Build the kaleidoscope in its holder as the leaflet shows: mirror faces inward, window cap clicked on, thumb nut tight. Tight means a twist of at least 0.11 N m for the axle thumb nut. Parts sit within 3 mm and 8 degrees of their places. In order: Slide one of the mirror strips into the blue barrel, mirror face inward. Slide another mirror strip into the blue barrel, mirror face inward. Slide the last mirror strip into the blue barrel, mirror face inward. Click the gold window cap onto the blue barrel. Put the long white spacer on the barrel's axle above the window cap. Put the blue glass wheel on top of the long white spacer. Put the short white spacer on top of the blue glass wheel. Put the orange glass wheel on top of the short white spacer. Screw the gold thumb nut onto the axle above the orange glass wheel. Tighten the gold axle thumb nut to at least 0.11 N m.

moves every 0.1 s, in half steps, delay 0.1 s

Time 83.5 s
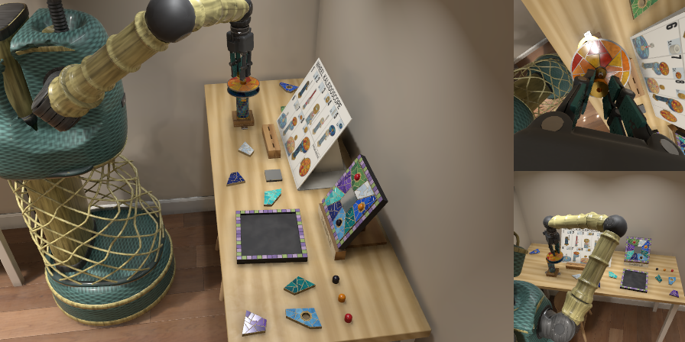C538 R485696637500600500580500441025e449605527

R511510521
R510514517
R502514507
R500512500501500498500
R500512500
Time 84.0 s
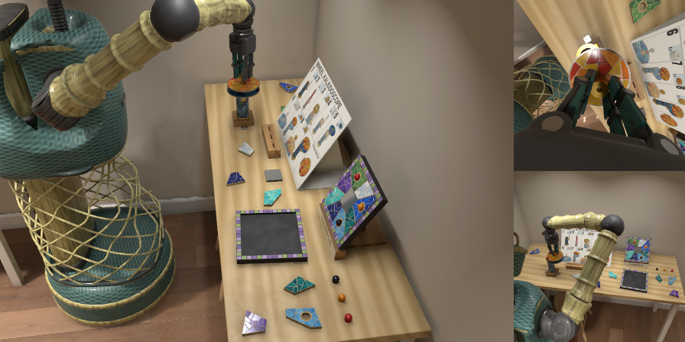C538 R486699641500600500580500440025e451606531

hold
R500502500
hold
hold
R498502499500544500500
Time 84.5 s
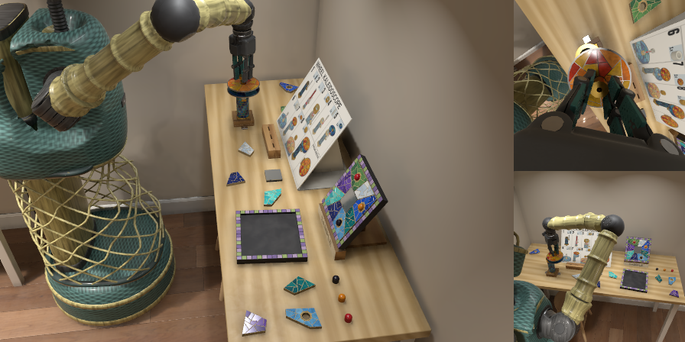C538 R486701641500600500580500440025e451606531

R498502501500588500500e474458526
R498502501499602502500
R499502502499602502500
R499502502499604502500
R498502501500602500500
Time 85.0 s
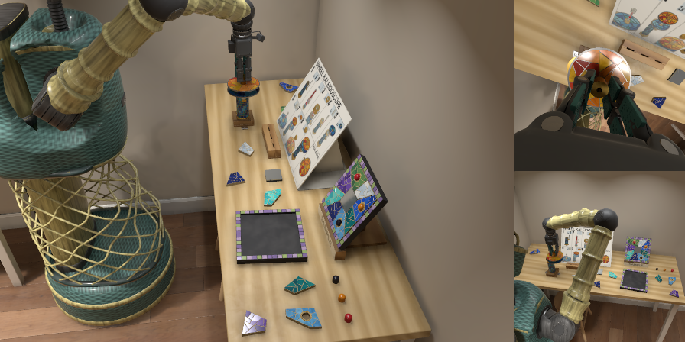C538 R486701640500600500510500400025e444596538

R498502501500602500500
R499504502501602502500
R499504502501602502500
R499504504499602502500e453460562
R499504504499602502500
